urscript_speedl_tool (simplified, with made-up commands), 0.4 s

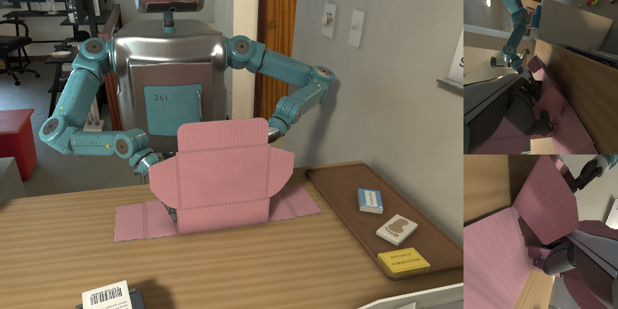R -132 567 724, 10 72 -68, 98 4 19, 0, tips 17 46 123, 22 58 124, 5 57 125. L 74 531 882, 0 77 -64, 97 16 20, 14, tips 17 -26 107, 18 -67 108, 6 -44 75. Base. Camera 593, 1 47 88, 100 -1 0

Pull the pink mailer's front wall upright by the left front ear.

right: speedl(in_tool([0.000, 0.000, 0.000, 0.00, 0.00, 0.00]), a=5)
right: rq_move(255)
right: set_thumb([0.000, 0.000, 0.000])
right: set_index([0.000, 0.000, 0.000])
right: set_middle([0.000, 0.000, 0.000])
left: speedl(in_tool([0.000, 0.000, 0.000, 0.00, 0.00, 0.00]), a=5)
left: rq_move(234)
left: set_thumb([0.001, -0.006, 0.000])
left: set_index([0.001, 0.017, 0.000])
left: set_middle([0.000, 0.000, 0.000])
set_base([0.000, 0.000, 0.000])
